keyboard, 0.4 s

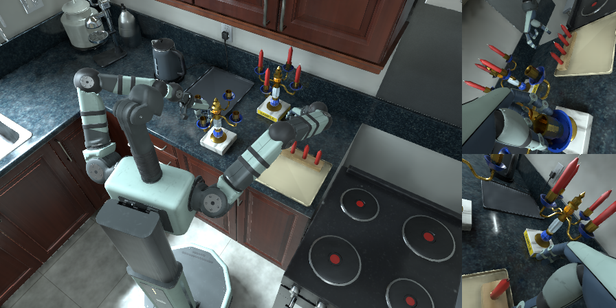R 247 1024 971, -26 97 -3, -12 0 99, 74, tips 12 -4 104, 20 83 105, 5 83 105, -8 34 55. L -130 966 950, 0 100 0, -90 0 -44, 7, tips -4 -25 104, 28 -53 106, 5 -37 59, -8 -36 52. Base. Camera 1212, -1 78 62, 100 1 0

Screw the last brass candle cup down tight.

L> z12 thumb 18 7 0 index -17 -7 0
